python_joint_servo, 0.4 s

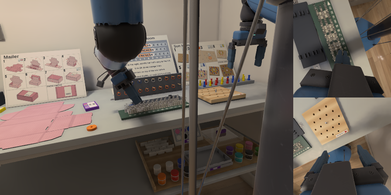R joints -5 -2 119 -1 -109 5, 435 -187 163, 14 0 -99, 0 -100 0, 94. L joints 21 0 92 25 -108 -118, 391 240 59, -10 -48 -87, -98 20 0, 4. Torso joints 755. Base. Camera -223 172 250, 96 4 -28, 2 -100 -8
right.servo_j([-0.091, -0.036, 2.072, -0.016, -1.895, 0.081])
right.gripper.move(0.094)
left.servo_j([0.372, 0.005, 1.612, 0.441, -1.883, -2.064])
left.gripper.move(0.004)
torso.move(0.755)
base.move(0.000, 0.000, 0.000)

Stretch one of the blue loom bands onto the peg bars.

right.servo_j([-0.089, -0.036, 2.071, -0.015, -1.894, 0.080])
left.servo_j([0.334, 0.001, 1.643, 0.396, -1.887, -2.112])
left.gripper.move(0.007)
